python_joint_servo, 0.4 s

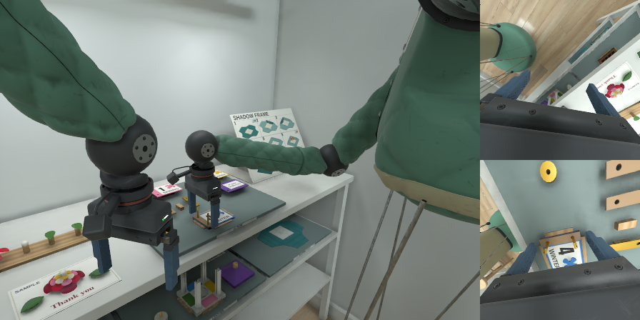R joints 34 19 -61 107 40 -105 167, 597 57 37, 0 0 -100, 99 -17 0, 97. L joints -52 126 6 139 60 -41 14, 432 374 136, 0 0 -100, 93 36 0, 110. Torso joints 871. Base. Camera 93 570 442, 56 -77 -31, -80 -60 3
right.servo_j([0.593, 0.331, -1.072, 1.870, 0.694, -1.832, 2.912])
right.gripper.move(0.097)
left.servo_j([-0.915, 2.191, 0.107, 2.425, 1.049, -0.719, 0.236])
left.gripper.move(0.110)
torso.move(0.871)
base.move(0.000, 0.000, 0.000)

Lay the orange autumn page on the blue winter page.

right.servo_j([0.681, 0.278, -1.035, 1.810, 0.749, -1.884, 2.893])
left.servo_j([-0.913, 2.192, 0.106, 2.424, 1.052, -0.717, 0.233])
